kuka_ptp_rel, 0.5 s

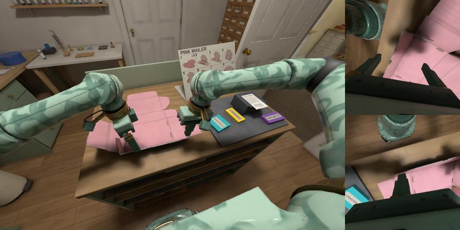R joints 104 52 -102 127 118 -86 101, 380 -164 966, -3 19 -98, 4 98 19, 0. L joints 85 23 -78 104 126 -117 38, 426 45 971, -10 -10 -99, 98 16 -12, 110. Torso joints 315. Base. Head -18 47. Camera 150 -25 1350, 65 -21 -73, -31 -95 0

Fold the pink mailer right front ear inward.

R: PTP_REL {A1 -10.54, A2 3.36, A3 -1.73, A4 1.07, A5 -15.91, A6 9.62, A7 -3.54}
R: GRIP(0.1)
L: PTP_REL {A1 -12.37, A2 -2.25, A3 1.77, A4 -6.21, A5 -13.10, A6 2.36, A7 -16.45}
L: GRIP(110.0)
